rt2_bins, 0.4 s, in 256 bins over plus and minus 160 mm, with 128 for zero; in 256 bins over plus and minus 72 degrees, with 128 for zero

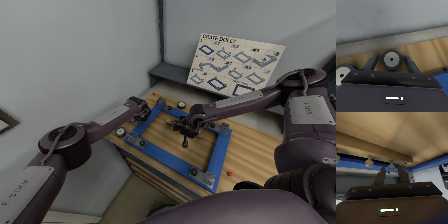R 521 -244 72, 69 -16 -71, 23 97 0, 36. L 693 4 36, 65 28 -70, 39 -92 0, 76. Base. Camera 132 -29 642, 63 -23 -74, -34 -94 0

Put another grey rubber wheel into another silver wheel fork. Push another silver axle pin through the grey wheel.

0 127 128 128 128 128 128 172 128 128 124 128 128 128 80 128 128 128
